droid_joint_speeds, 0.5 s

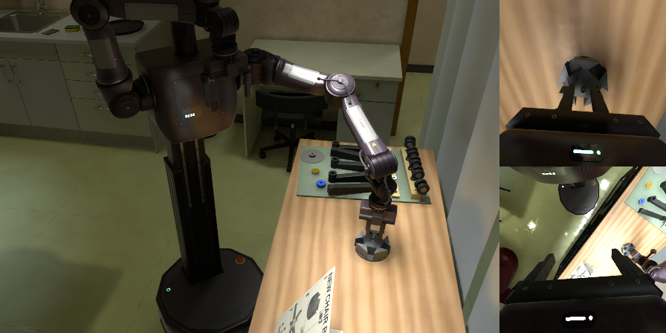R joints 170 10 -112 105 -55 74 -166, 307 26 564, 0 0 -100, 0 100 0, 110. L joints 82 43 -114 55 -61 12 62, 561 405 72, 0 -1 -100, 70 71 -1, 30. Torso joints 828. Base. Camera 1361 -419 1127, -74 35 -58, 45 89 -4

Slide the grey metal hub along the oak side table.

[0.00, 0.00, 0.00, 0.00, 0.00, 0.00, 0.00, 0.00, -0.05, -0.04, 0.00, -0.06, 0.04, 0.01, -0.01, 0.73, 0.000, 0.000, 0.000, 0.000]
